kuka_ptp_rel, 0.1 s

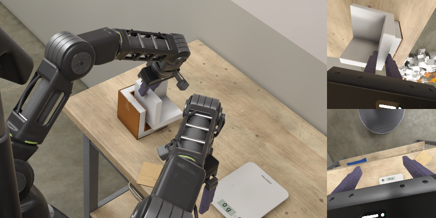R joints -61 3 -31 112 -16 76 36, 377 -86 281, 0 0 -100, 0 100 0, 110. L joints -11 37 -14 78 -40 68 101, 602 334 173, 3 42 -91, -100 9 0, 22. Torso joints 595. Camera -250 -597 1310, 51 51 -69, 76 -64 9

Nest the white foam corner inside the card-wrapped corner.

L: PTP_REL {A1 0.40, A2 0.40, A3 -0.23, A4 0.65, A5 -0.17, A6 -1.20, A7 0.31}
L: GRIP(18.3)
